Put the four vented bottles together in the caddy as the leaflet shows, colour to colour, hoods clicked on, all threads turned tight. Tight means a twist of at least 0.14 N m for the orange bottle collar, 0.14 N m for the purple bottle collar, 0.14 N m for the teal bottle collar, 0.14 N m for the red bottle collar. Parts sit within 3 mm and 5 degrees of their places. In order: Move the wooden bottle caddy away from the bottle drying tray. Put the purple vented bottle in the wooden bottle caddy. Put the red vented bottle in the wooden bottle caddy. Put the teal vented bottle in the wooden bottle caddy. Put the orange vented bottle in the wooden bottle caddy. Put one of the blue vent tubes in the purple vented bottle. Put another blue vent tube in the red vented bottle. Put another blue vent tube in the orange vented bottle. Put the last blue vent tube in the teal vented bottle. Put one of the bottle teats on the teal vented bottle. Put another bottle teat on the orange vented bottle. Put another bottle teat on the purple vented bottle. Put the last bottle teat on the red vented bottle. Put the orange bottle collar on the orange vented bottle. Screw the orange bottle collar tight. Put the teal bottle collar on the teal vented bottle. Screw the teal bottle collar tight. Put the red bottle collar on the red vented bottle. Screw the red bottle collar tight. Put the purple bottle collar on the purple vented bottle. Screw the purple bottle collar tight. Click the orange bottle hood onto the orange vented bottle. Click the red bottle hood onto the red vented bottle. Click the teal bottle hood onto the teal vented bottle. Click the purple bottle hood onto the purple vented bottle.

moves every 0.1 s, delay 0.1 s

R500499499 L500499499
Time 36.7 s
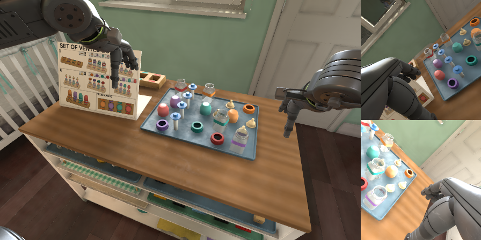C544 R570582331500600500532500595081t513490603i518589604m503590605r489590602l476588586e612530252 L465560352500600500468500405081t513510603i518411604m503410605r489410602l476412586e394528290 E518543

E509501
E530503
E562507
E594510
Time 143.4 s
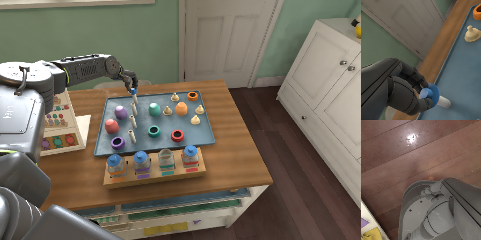C549 R568743233455556570521583448081t513490603i518589604m503590605r489590602l476588586e578626202 L446630410499600501462500408015t512476605i520447605m506449606r492466555l482467550e420561321 E522548

Lt501491497i499502499m500504498r500500499l500500499
Lt502486496i499503499m499505498r500500497l500500498
L500490498t501490497
L500475498l501500498
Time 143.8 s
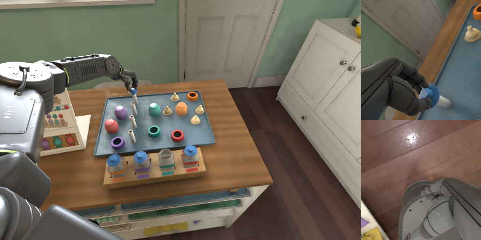C549 R568743233455556570521583448081t513490603i518589604m503590605r489590602l476588586e578626202 L446630410499600501462500408013t513474604i520447605m505449605r492466553l482467549e420560320 E522548

L500455498500502500500i499505498r500500498l501500498
L501437497500504500500r500500498e488471493
L506432485500510500500e481468489
L516439467500518500500t500489497i499506498m500506498r500500498l500500498
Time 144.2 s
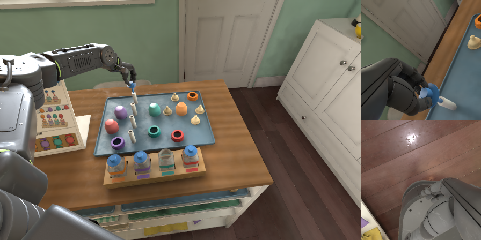C549 R568743233455556570521583448081t513490603i518589604m503590605r489590602l476588586e578626202 L447615409499600501459501409013t513474604i520447605m505449605r492466551l483467547e415552318 E522548

L524452449499525500500t501488497r500500498
L530464436499530500500r500500498l500500498
L534473430499532499500r500499498
L536480427499532499500l500499499
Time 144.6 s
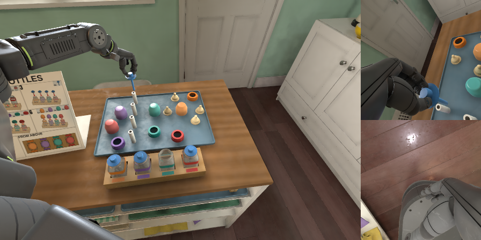C549 R568743233455556570521583448081t513490603i518589604m503590605r489590602l476588586e578626202 L454599393499600501436501423013t513474604i520448605m505449605r492466549l482467545e403547309 E522548

L536485426499532499500
L536488425499532500500
L536491425499533500500t500488496r499499499l500499499e487499485
L537494424498533500500
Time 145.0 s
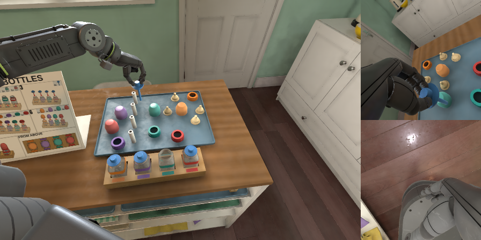C549 R568743233455556570521583448081t513490603i518589604m503590605r489590602l476588586e578626202 L466594369500600502413501451013t513474604i520448605m505449605r492465548l482466544e396548302 E522548

L537497425498533499500
L537500424498532500500
L536504425498532500500
L535508427499531500500
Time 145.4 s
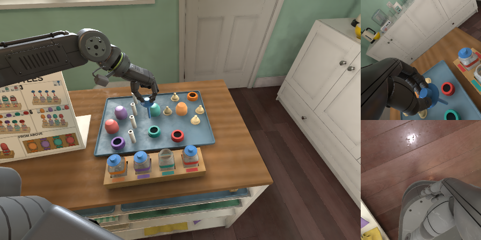C549 R568743233455556570521583448081t513490603i518589604m503590605r489590602l476588586e578626202 L478594344500600501401500486013t512474604i520448605m505449605r491464547l482465543e394548301 E522548

L530514436498528499500
L523518451499523499500
L515518468499516499500
L508512483499510499500
